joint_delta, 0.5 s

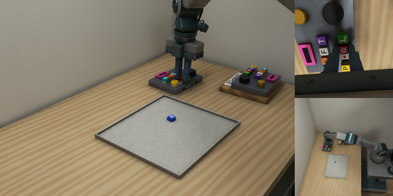R joints -12 54 -40 85 39 56 54, 637 -124 859, 0 1 -100, -100 4 0, 17. Torso joints 501. Base. Camera 80 780 1318, 54 -71 -45, -79 -62 2

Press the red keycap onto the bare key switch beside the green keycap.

R500499500499498501498515
